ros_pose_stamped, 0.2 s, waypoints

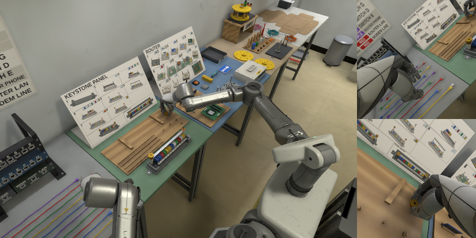R 786 -203 32, 0 0 -100, 100 0 0, 16, tips 16 32 134, 25 65 136, 7 63 135, -11 44 66. L 563 396 191, -1 0 -100, -98 21 1, 29, tips 15 -28 134, 26 -74 135, 7 -73 135, -11 -43 71. Base. Camera 122 562 995, 43 -57 -71, -77 -64 5
right_pose: {position: {x: 0.7861, y: -0.2034, z: 0.0320}, orientation: {x: -0.706, y: -0.708, z: 0.000, w: 0.000}}
right_gripper: {position: 0.0161}
right_thumb: {thumb_x: 0.0155, thumb_y: 0.0321, thumb_z: 0.1340}
right_index: {index_x: 0.0254, index_y: 0.0654, index_z: 0.1358}
right_middle: {middle_x: 0.0071, middle_y: 0.0634, middle_z: 0.1351}
right_ring: {ring_x: -0.0107, ring_y: 0.0437, ring_z: 0.0659}
left_pose: {position: {x: 0.5628, y: 0.3960, z: 0.1910}, orientation: {x: 0.630, y: -0.776, z: -0.001, w: 0.003}}
left_gripper: {position: 0.0289}
left_thumb: {thumb_x: 0.0149, thumb_y: -0.0282, thumb_z: 0.1344}
left_index: {index_x: 0.0259, index_y: -0.0735, index_z: 0.1354}
left_middle: {middle_x: 0.0065, middle_y: -0.0731, middle_z: 0.1355}
left_ring: {ring_x: -0.0108, ring_y: -0.0435, ring_z: 0.0712}
base: {forward: 0.0000, left: 0.0000, turn_left: 0.000}

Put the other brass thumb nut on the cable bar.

right_pose: {position: {x: 0.7857, y: -0.2036, z: 0.0623}, orientation: {x: -0.706, y: -0.708, z: 0.000, w: 0.000}}
right_gripper: {position: 0.0014}
right_thumb: {thumb_x: 0.0174, thumb_y: 0.0517, thumb_z: 0.1281}
right_index: {index_x: 0.0236, index_y: 0.0547, index_z: 0.1324}
right_middle: {middle_x: 0.0065, middle_y: 0.0552, middle_z: 0.1314}
right_ring: {ring_x: -0.0107, ring_y: 0.0448, ring_z: 0.0629}
left_pose: {position: {x: 0.5626, y: 0.3961, z: 0.1911}, orientation: {x: 0.630, y: -0.776, z: -0.001, w: 0.002}}
left_gripper: {position: 0.0290}
left_thumb: {thumb_x: 0.0144, thumb_y: -0.0281, thumb_z: 0.1344}
left_index: {index_x: 0.0259, index_y: -0.0736, index_z: 0.1355}
left_middle: {middle_x: 0.0066, middle_y: -0.0733, middle_z: 0.1352}
left_ring: {ring_x: -0.0108, ring_y: -0.0435, ring_z: 0.0713}
base: {forward: 0.0001, left: 0.0000, turn_left: 0.000}
